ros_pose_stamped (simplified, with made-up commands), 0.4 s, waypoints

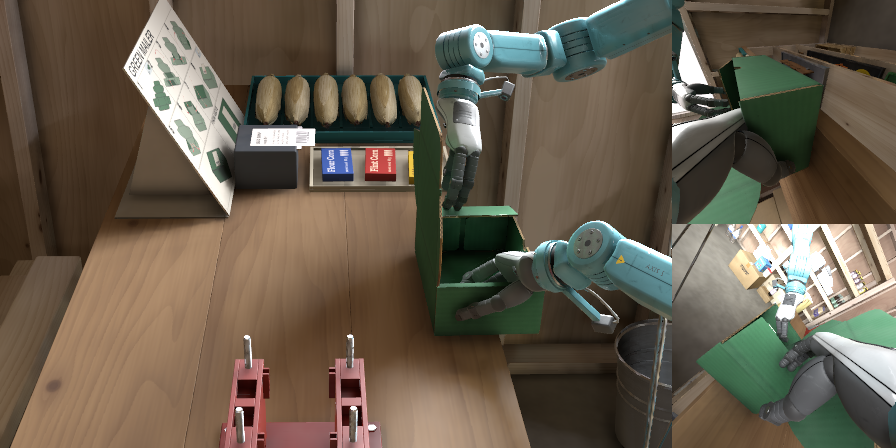R 483 -101 109, 20 9 -98, -3 100 8, 63, tips 15 8 125, 21 82 125, 4 89 125. L 485 116 38, 78 9 -62, -7 100 6, 4, tips 11 -37 123, 19 -55 124, 5 -57 123. Base. Camera 668 1201 772, -1 -88 -48, -100 0 0
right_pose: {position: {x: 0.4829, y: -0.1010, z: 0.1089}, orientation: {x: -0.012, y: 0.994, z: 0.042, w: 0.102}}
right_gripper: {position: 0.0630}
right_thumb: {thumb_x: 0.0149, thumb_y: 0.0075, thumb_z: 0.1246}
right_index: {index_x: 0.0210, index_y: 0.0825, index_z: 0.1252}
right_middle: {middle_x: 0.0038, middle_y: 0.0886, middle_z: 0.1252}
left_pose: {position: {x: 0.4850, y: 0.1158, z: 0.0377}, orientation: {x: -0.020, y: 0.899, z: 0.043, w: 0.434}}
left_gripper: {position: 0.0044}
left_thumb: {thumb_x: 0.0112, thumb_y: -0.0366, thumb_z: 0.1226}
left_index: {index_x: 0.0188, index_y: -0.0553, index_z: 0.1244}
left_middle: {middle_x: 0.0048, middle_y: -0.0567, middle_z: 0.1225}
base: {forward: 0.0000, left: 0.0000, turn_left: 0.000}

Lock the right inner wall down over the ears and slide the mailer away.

right_pose: {position: {x: 0.4847, y: -0.0857, z: 0.0713}, orientation: {x: -0.012, y: 0.974, z: 0.030, w: 0.222}}
right_gripper: {position: 0.0494}
right_thumb: {thumb_x: 0.0155, thumb_y: 0.0189, thumb_z: 0.1242}
right_index: {index_x: 0.0210, index_y: 0.0745, index_z: 0.1248}
right_middle: {middle_x: 0.0043, middle_y: 0.0843, middle_z: 0.1252}
left_pose: {position: {x: 0.4855, y: 0.1158, z: 0.0311}, orientation: {x: -0.018, y: 0.899, z: 0.044, w: 0.435}}
left_gripper: {position: 0.0000}
left_thumb: {thumb_x: 0.0164, thumb_y: -0.0570, thumb_z: 0.1146}
left_index: {index_x: 0.0195, index_y: -0.0397, index_z: 0.1176}
left_middle: {middle_x: 0.0045, middle_y: -0.0545, middle_z: 0.1215}
